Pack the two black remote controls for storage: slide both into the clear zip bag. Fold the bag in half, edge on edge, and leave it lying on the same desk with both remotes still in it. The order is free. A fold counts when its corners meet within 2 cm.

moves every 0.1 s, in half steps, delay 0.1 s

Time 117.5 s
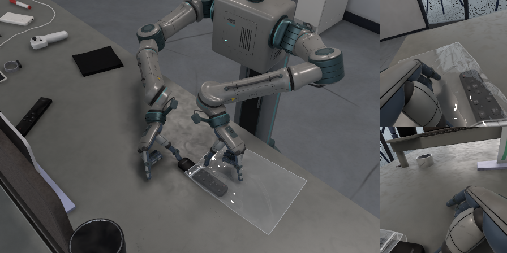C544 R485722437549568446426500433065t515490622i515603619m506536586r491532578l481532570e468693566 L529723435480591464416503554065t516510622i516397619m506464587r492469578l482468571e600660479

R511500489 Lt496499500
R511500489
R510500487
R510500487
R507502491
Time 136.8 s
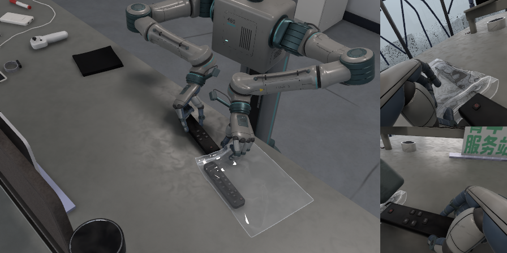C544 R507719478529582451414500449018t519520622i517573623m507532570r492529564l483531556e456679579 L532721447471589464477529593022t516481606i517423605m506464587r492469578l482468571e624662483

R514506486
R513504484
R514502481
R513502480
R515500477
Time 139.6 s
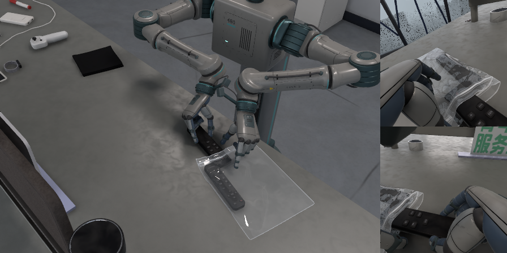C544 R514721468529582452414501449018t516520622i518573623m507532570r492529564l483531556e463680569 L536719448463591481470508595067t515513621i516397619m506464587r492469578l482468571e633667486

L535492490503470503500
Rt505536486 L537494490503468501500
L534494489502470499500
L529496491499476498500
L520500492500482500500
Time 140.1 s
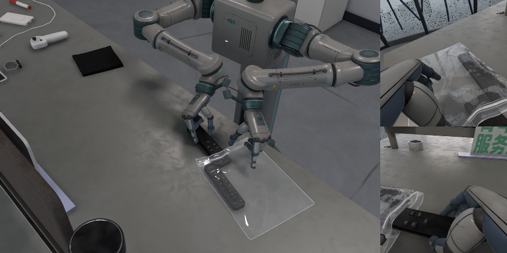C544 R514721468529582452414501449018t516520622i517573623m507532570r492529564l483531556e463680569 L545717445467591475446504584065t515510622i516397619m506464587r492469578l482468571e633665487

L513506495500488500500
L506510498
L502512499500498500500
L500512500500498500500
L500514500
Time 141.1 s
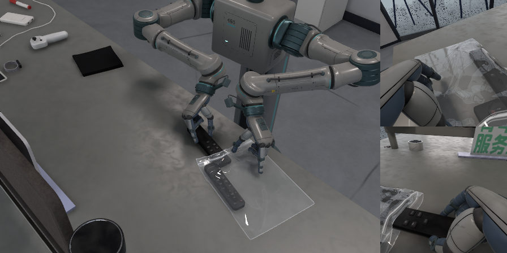C544 R514721468529582452414501449018t517520622i517573623m507532570r492529564l483531556e463680569 L547722444469591472439504579065t516510622i516397619m506464587r492469578l482468571e632666486

R501500497 L501508502
R503500492 L501508502
R506502487497500499500 L500508500t497499501
R509502484
R512504480497500499500 Lt496499501
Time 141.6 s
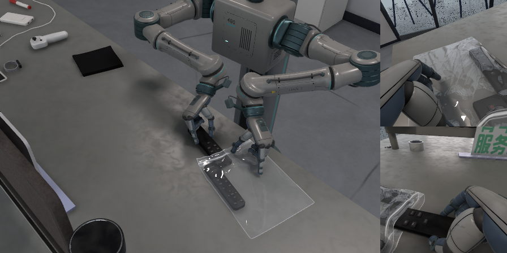C544 R515721466530582451414501449018t517520622i517573623m507532570r492529564l483531556e465681567 L547723444469591472439503579066t518511622i516397619m506464587r492469578l482468571e632666486

R513504478497500499500 Lt495498500
R513504480497500499500t505536486
R510504483497500499500 Lt494498500
R506502487
R503502492 Lt493497500
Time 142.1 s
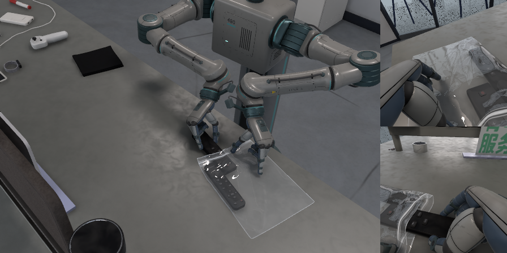C544 R518722461530581449414500449018t518520622i517573623m507532570r492529564l483531556e468682564 L547723444469591472439503579066t517511622i516397619m506464587r492469578l482468571e632666486

R502500495
Lt493497500
Lt493497500
hold
Rt503528491i502471493r500500499 Lt492496500
Rt501510498i500490499r500500499
Rt500499500i500501500r499500500l499500500
Rt500497500i500503500r499500500l500500499
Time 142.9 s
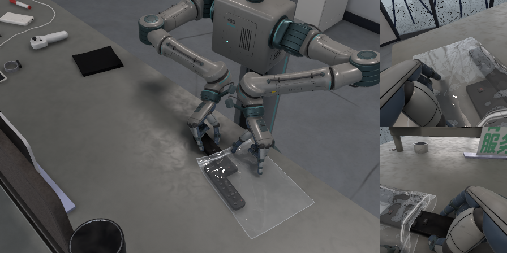C544 R518722460530580449414500449018t518520622i517574623m507532570r492529564l483531556e469682563 L547722444468591472439503579065t516510622i516397619m506464587r492469578l482468571e632666486

Rt500495500i501505500r500500499l501500500
Rt499487499i500513499m500501508r500500505l500501504 Lt492497500
Rt498489499i498511499m500502509r500501510l500500506
Rt498494499i498506499m500503510l500500508
Rt498500500m500503509r499502508l500500510
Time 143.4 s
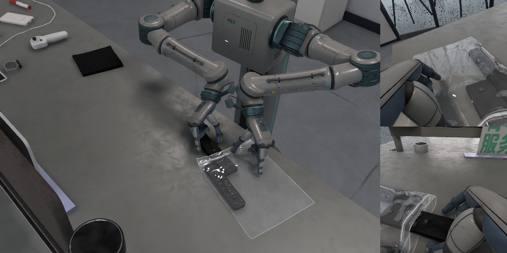C544 R518721460530580449414500449038t516507622i517587623m507533577r492529570l482531560e469682563 L547722444468591472439503579065t515510622i516397619m506464587r492469578l482468571e632666486

Ri499499500m500502507r499502505l500501509
Rm500501506r500501503l500500502 Lt493496500
Rr500501502l500501502
Rl500501502
Rl500501503
hold
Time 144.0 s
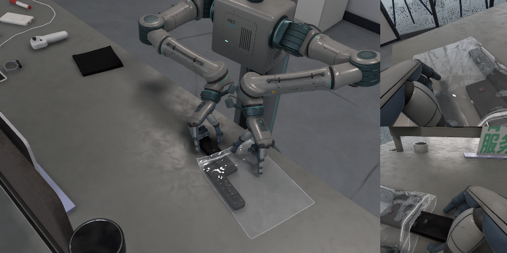C544 R518722460530580449414500449038t515508622i515586622m507536587r491532579l482532570e469682563 L547722444468591473439503579064t515510622i516397619m506464587r492469578l482468571e632666486

hold
Rl500500501
R499502498
hold
Lt493497501
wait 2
Lt493497500
hold
R498502501t500490500i500509498
R498500505t500482500i500517496
R492498512499500498500
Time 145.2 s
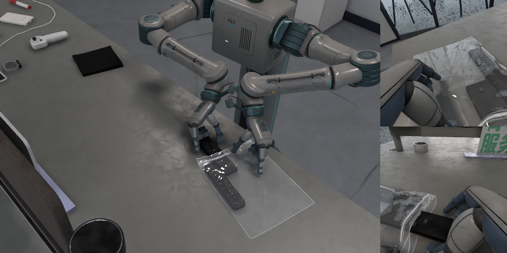C544 R518722460530580449414500449045t515504622i515591622m507536587r491532579l482532570e468682564 L547722444468591473439503579065t515510622i516397619m506464587r492469578l482468571e632666486

R484496519
R477496529497498497500
R468496534492496497500e459514549 Lt494497499
R461500537489494494500e456526558
R458502534487492490500e454532570
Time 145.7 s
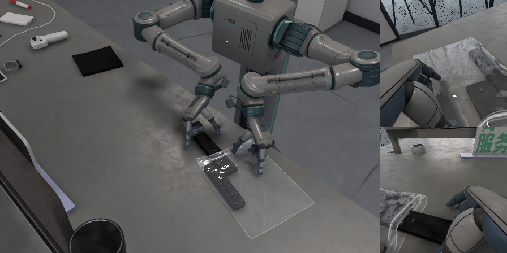C544 R512720468533577446415500448064t515491622i515603619m507536587r491532579l482532570e459685574 L547722444468591473439503579065t515510622i516397619m506464587r492469578l482468571e632667486

R456502526486492491500e461532569
R457504517486492491500e472534560
R462506502488492492500
R465508488491494493500 Lt494498500
R472506479491496493500
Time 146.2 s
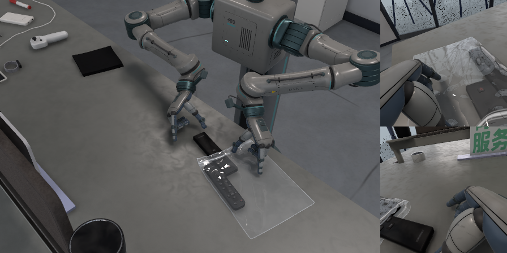C544 R502721472544567440419500441064t515491622i515603618m507536587r491532579l482532570e453692588 L547722444468591472439503579064t515509621i516397619m506464587r492469578l482468571e632666486

R483506474493498494500
R496504474
R507502474497500499500
R512502471
R515502473
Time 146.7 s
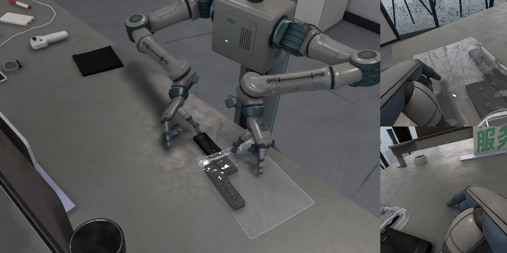C544 R500722465547563438420500440064t515491622i515603618m507536587r491532579l482532570e455694585 L547722444468591473439503579064t515509622i516397619m506464587r492469578l482468571e632666486

R517502472 Lt495498500
R517502472
R517500472
R515500473e518506474
R515502473
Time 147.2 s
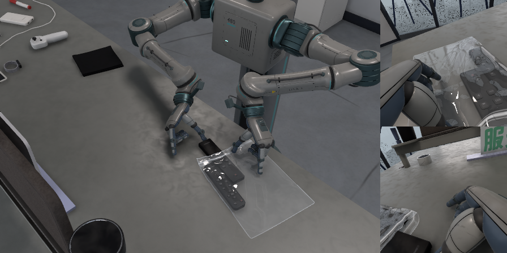C544 R504722458547563438420500440064t515490622i515603618m507536587r491532579l482532570e459695577 L547722444468591473439503579064t515510622i516397619m506464587r492469578l482468571e632666486

R517502472
R516500474
R515500477
R510500481
R507502486
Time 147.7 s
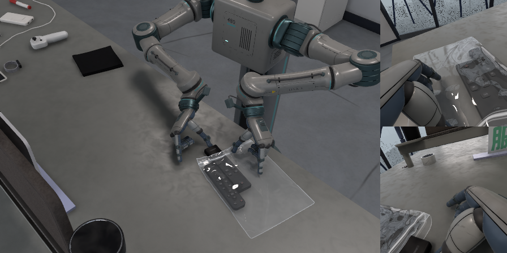C544 R509722451547563438420500440064t515490622i515603618m507536587r491532579l482532570e463694571 L547722444468591473439503579064t515510622i516397619m506464587r492469578l482468571e632666486

R503502492
hold
R499500498
Lt496498500
hold
R501502497
R502502495
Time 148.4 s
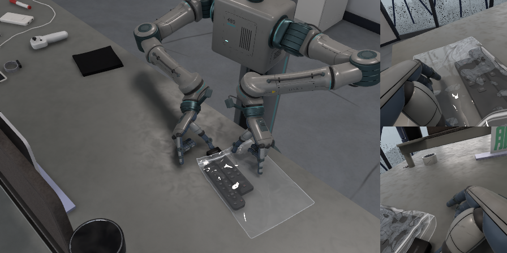C544 R509722450547563438420500440064t515490622i515603618m507536587r491532579l482532570e464694570 L547722444468591473439503579064t515510622i516397619m506464587r492469578l482468571e632666486

R505502491
R506500487
R509500484
R512502480
R513502478
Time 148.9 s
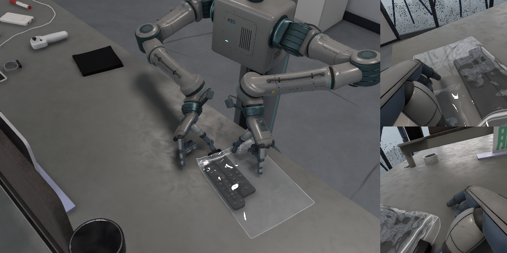C544 R511722447547563438420500440064t515490622i515603618m507536587r491532579l482532570e467694567 L547722444468591473439503579064t515509622i516397619m506464587r492469578l482468571e632666486

R514502475
R513502478e518506484 Lt496498500
R510502483
R504500490 Lt497498500
R498498501
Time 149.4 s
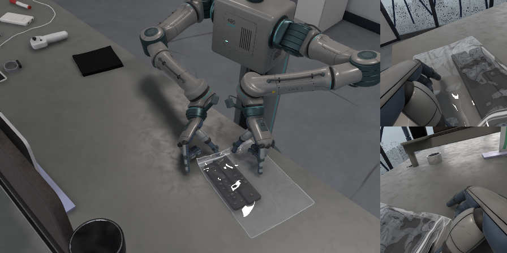C544 R514722442547563438420500440064t515490622i515603618m507536587r491532579l482532570e471695563 L547722444468591473439503579064t515509622i516397619m506464587r492469578l482468571e632667486

R488500513
R480500525
R479498530
R479498530
R484500524
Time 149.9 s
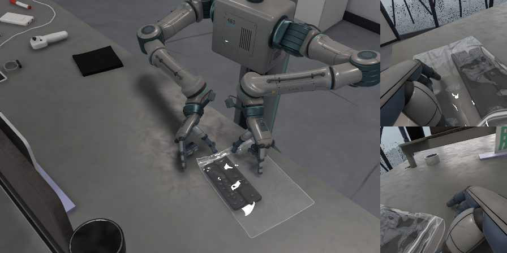C544 R511721446547563437420500440064t515490622i515603618m507536587r491532579l482532570e466694567 L547722444468591473439503579064t515509622i516397619m506464587r492469578l482468571e632667486

R488502518
R493502509
hold
hold
hold
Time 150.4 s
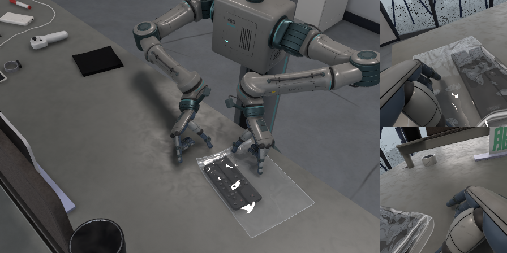C544 R508721451547563438420500440064t515490622i515603618m507536587r491532579l482532570e463694571 L547722444468591473439503579064t515509622i516397619m506464587r492469578l482468571e632667486

R493496505 Lt497498500
R485492510e489500515
R473484519e482498524
R464476527e475490534
R450470537503498501500e468484545
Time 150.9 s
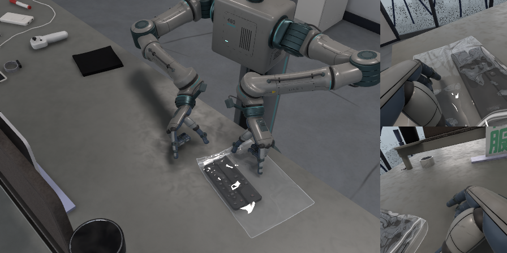C544 R502717455547563437420500440064t515490622i515603618m507536587r491532579l482532570e459693576 L547722444468591473439503580064t516509621i516397619m506464587r492469578l482468571e632666486

R442468544503498503500
R434466552505500502500 L499508503499498496500
R432468557506500504500 L497508508499496496500t498498501
R431470560509498505500 L493508516499494498500
R431472560509498505500e477478567 L490508523499490498500
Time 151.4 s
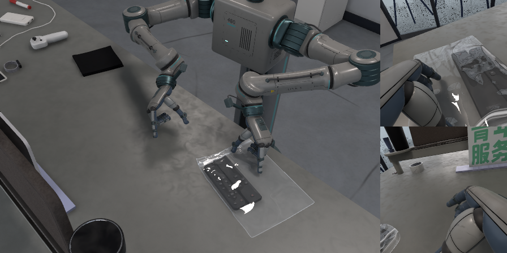C544 R487710468545566440420500440064t515490622i515603618m507536587r491532579l482532570e451687589 L547722445469591472438503578063t516508622i516397619m506464587r492469578l482468571e632666486

R429472560509498505500e482482568 L486508529499488496500t496499500
R429474560509498505500e485480571 L483508533500486496500
R438474555509498505500e489480560 L482508535500484496500e451480485
R449478544506500504500e495486547 L484508534499486496500
R463486532505500502500 L484508536499486498500t495501499
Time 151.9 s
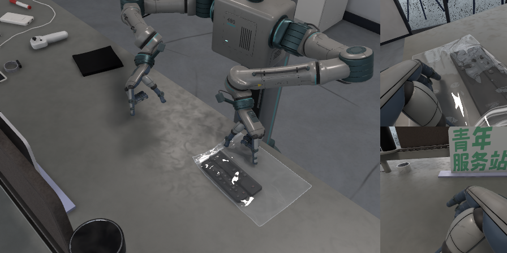C544 R468702485542573446421500439064t515490622i515603618m507536587r491532579l482532570e447681610 L543722454473591468428503569062t518507622i516397619m506464587r492469578l482468571e621660482

R476492520 L482508537501486497500t494501499
R488496509503500501500 L482508537500486496500
L484508536499486496500
L484508536499490498500t494500500
L485508538501492497500
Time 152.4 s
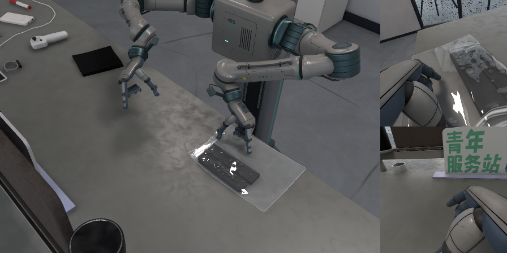C544 R465700488541574447421501439064t515490622i515603618m507536587r491532579l482532570e446680613 L538723464477591465420503560063t517508621i516397619m506464587r492469578l482468571e609656481

L486508540500492496500
L486508540500492496500t493499500
L485508538500494496500
L485508538500494496500
L488508535500494496500
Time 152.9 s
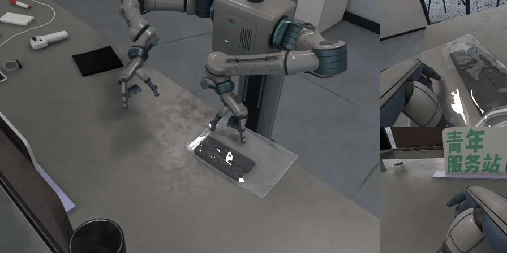C544 R465700488541574447421501439064t515490622i515603618m507536587r491532579l482532570e446680613 L534723474479591464416503554063t518508622i516397619m506464587r492469578l482468571e599654481

L488508530
L492508523500498496500t492499500
L495508515500498496500
hold
hold
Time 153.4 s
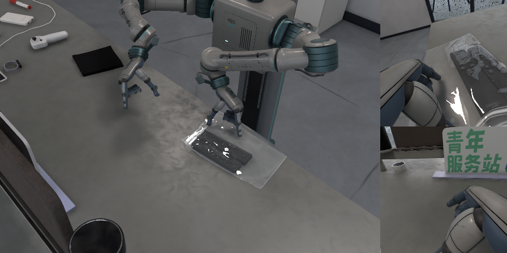C544 R465700488541574447421501439064t515490622i515603618m507536587r491532579l482532570e446680613 L532723479480591463415502552063t517508622i516397619m506464587r492469578l482468571e594653481

hold
hold
Lt492499499
L500508500499500496500
hold
Lt492499500
Lt492499500
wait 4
Rt500512500i500490503 L502504499
L502496499
Rt500511500 L507484495
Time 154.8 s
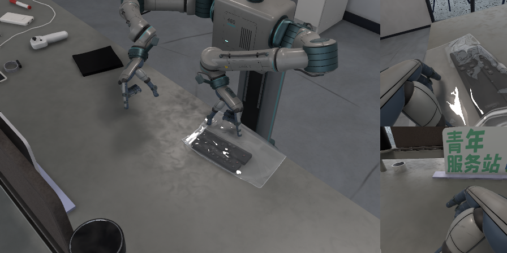C544 R465700488541574447421501439056t515496622i515599620m507536587r491532579l482532570e446680613 L532722479480591463415503552063t515508622i516397619m506464587r492469578l482468571e594653481

Rt501509495i500492499 L513472489
Rt501512487i500489489 L525458477t502501501
Rt500510487i501487484 L540452465t505502501
Rt500507490i501490485 L555452450500502500500e587492513
Rt501505495i501497493 L566456437498502501500t504501500e601504516
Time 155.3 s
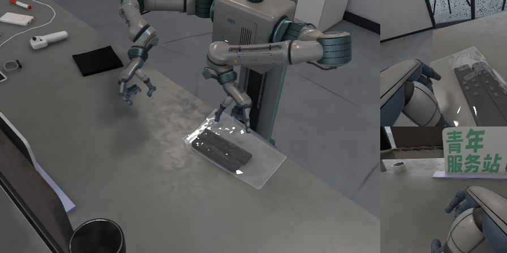C544 R465700488541574447421501439029t515514609i516580608m507536587r491532579l482532570e446680613 L541711471481591463415504553064t513509622i516397619m506464587r492469578l482468571e609648484

R502502499t500503498i500499500 L575464429496504501500e609518521
R506502500501500502500t501509498i501493499m500499497r500499496l501500498 L577472429494508502500
R521502498500498504500t500503499i500497499m500501500r500499499l500500501 L581480427493510503500
R537502496499498509500t500507499i501493497m500499497r500499496l501500498 L585488426491512506500
R560504493501496513500t500497500i500504500m500501502r500500501l500500502 L583490426491512506500e599632534
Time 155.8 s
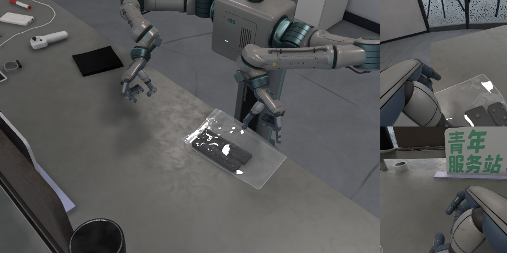C544 R468701488540575447421499439019t516521606i517575605m507536585r491531577l482532569e446679613 L560704454476589462419503558064t515510622i516397619m506464587r492469578l482468571e633656490

R581504492501496514500 L580492425491512506500e575662537
R595506490500494517500 L584494424491512504500e556650549
R604508491501494519500 L585494426491512504500e539614555
R607508492502494521500 L590492423491510504500e528588555
R608508491502494521500 L588492424491510504500e517578549
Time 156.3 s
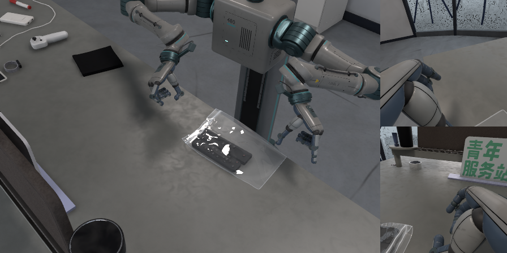C544 R494703485529581450426486435024t516518606i517578606m507536587r491531579l482532570e449675598 L583701432465585460428503569064t515510622i516397619m506464587r492469578l482468571e654696505

R608508490502494521500 L579494432493510505500
R608508490502494521500e541466413 L565494442493510505500
R602510492500494522500e549466416 L548494457493506503500e506516519
R601512494500496522500e559462416 L532496472494504502500e507502512
R592518500500498522500 L516496487e505500507
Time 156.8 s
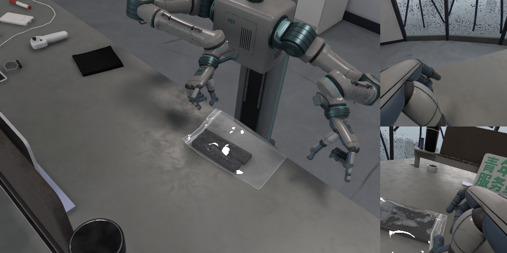C544 R522706483514586451433472431024t516518606i517578606m507536587r491531579l482532570e461665575 L598700418459582460433504574064t515510622i516397619m506464587r492469578l482468571e656705511

R581524504498500522500 L505498496e501502502
R570532509494502524500 Le500502500
R561536512494506524500
R555540515494506524500
R553540515495506526500
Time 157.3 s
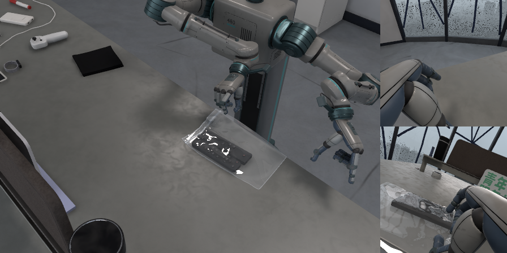C544 R540714486494585447440455434024t516518606i517578606m507536587r491531579l482532570e482656559 L599700418459582459433504574064t515510622i516397619m506464587r492469578l482468571e656705511

R545536515494506522500
R540530514495506519500
R527520509497504514500
R517514506499502509500
R508508503
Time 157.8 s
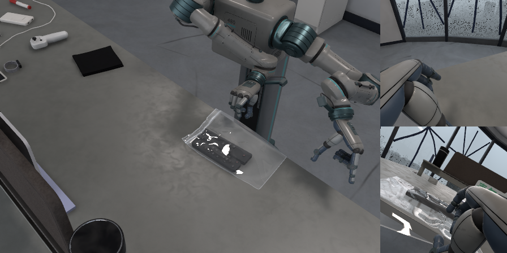C544 R548721489478580445445443439024t516518606i517578606m507536587r491531579l482532570e501653551 L599700418459582459433504574064t515510622i516397619m506464587r492469578l482468571e656705511

hold
hold
Re490516496
Re477534492
Re473546491
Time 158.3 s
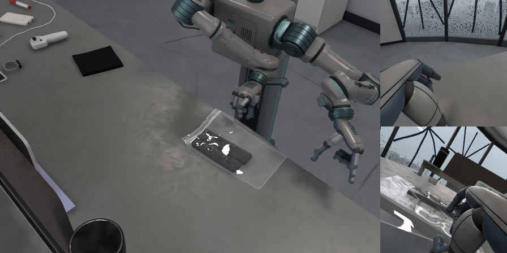C544 R549721489478580445445443439024t516518606i517578606m507536587r491531579l482532570e499656550 L599700418459582459433504574064t515510622i516397619m506464587r492469578l482468571e656705511

Re471552492
Re476550494
R501504497e485540495
R505508496498500501500e502520495
R508512493496500501500e512510493
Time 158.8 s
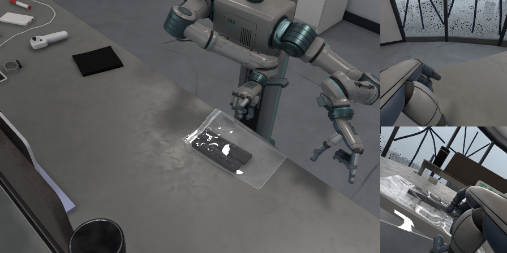C544 R549722488478580445445443439024t516518606i517578606m507536587r491531579l482532570e495667549 L599700418459582459433504574064t515510622i516397619m506464587r492469578l482468571e656705511

R512518491497500503500e516514492
R515522488497500503500e526514490
R515526483497500503500e528516489
R512524482497500503500
R509520484
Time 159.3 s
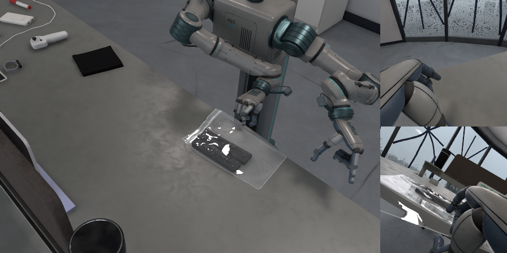C544 R552728484475578442447439441024t516518606i517578606m507536587r491531579l482532570e501671546 L599700418459582459433504574064t515510622i516397619m506464587r492469578l482468571e656705511

R505514485498500501500
R498506484
R494502485
R492500486
R494496485499498498500
